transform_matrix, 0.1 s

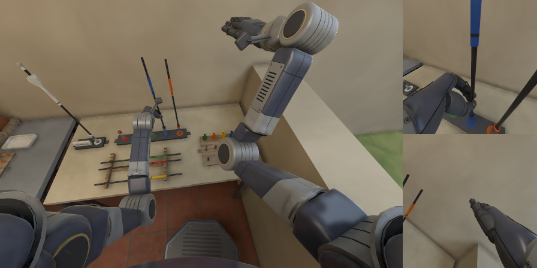R 605 -94 551, 44 16 -88, 83 30 47, 28, tips 55 104 74, 26 141 100, 5 153 102, -18 145 97, -40 123 85. L 657 248 195, 49 -34 -80, -64 -77 -6, 2, tips 16 -37 124, 24 -54 126, 6 -53 125, -9 -40 59, -20 -38 54. Base. Camera 108 3 790, 59 2 -81, 4 -100 0
right matrix: -0.340 0.829 0.445 0.605 0.940 0.302 0.155 -0.094 -0.006 0.471 -0.882 0.551; gripper: 0.028; thumb: 0.055 0.104 0.074; index: 0.026 0.141 0.100; middle: 0.005 0.153 0.102; ring: -0.018 0.145 0.097; little: -0.040 0.123 0.085
left matrix: 0.592 -0.638 0.492 0.657 -0.542 -0.768 -0.343 0.248 0.597 -0.064 -0.800 0.195; gripper: 0.002; thumb: 0.016 -0.037 0.124; index: 0.024 -0.054 0.126; middle: 0.006 -0.053 0.125; ring: -0.009 -0.040 0.059; little: -0.020 -0.038 0.054
base: 0.000 0.000 0.000

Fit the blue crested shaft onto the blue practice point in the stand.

right matrix: -0.340 0.828 0.445 0.605 0.940 0.302 0.156 -0.094 -0.006 0.472 -0.882 0.551; gripper: 0.027; index: 0.026 0.141 0.099
left matrix: 0.593 -0.638 0.492 0.656 -0.542 -0.768 -0.342 0.248 0.596 -0.064 -0.800 0.183; gripper: 0.000; thumb: 0.016 -0.043 0.121; index: 0.023 -0.049 0.124; middle: 0.006 -0.050 0.123; ring: -0.010 -0.040 0.059; little: -0.020 -0.039 0.055
